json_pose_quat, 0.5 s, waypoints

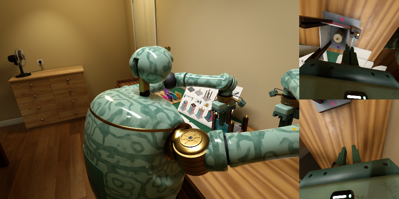R 548 -308 221, -1 0 -100, 98 -20 -1, 18. L 503 -64 171, 0 0 -100, -98 18 0, 2. Base. Camera -246 -526 660, 53 76 -39, 81 -59 -6
{"right": {"position": [0.548, -0.308, 0.221], "rotation": [0.002, -0.775, -0.632, 0.002], "gripper": 0.018}, "left": {"position": [0.503, -0.064, 0.171], "rotation": [0.003, 0.639, -0.769, 0.001], "gripper": 0.002}, "base": [0.000, 0.000, 0.000]}

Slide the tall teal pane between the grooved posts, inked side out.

{"left": {"position": [0.503, -0.064, 0.123], "rotation": [0.003, 0.638, -0.770, 0.001], "gripper": 0.000}}
